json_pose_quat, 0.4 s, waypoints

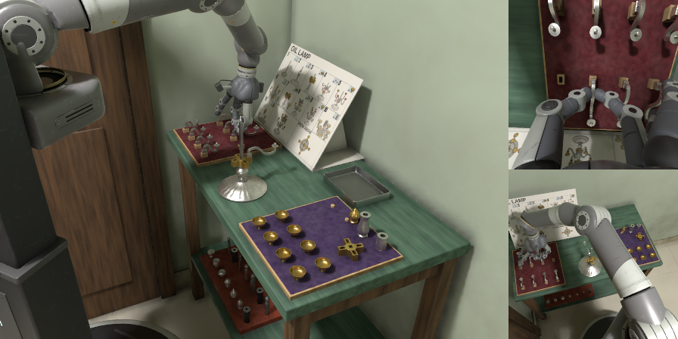R 692 -112 56, -14 11 -98, 63 78 0, 0, tips 0 -13 176, 30 118 162, 0 10 178, -30 118 163. Base. Camera -516 -772 712, 77 38 -51, 44 -90 -1
{"arm": {"position": [0.692, -0.112, 0.056], "rotation": [0.082, -0.332, -0.939, -0.027], "gripper": 0.000, "thumb": [0.000, -0.013, 0.176], "index": [0.030, 0.118, 0.162], "middle": [0.000, 0.010, 0.178], "ring": [-0.030, 0.118, 0.163]}, "base": [0.000, 0.000, 0.000]}

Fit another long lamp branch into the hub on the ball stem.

{"arm": {"position": [0.692, -0.111, 0.063], "rotation": [0.082, -0.331, -0.940, -0.028], "thumb": [0.000, 0.007, 0.166], "index": [0.030, 0.105, 0.171], "middle": [0.000, -0.017, 0.163], "ring": [-0.030, 0.105, 0.171]}}
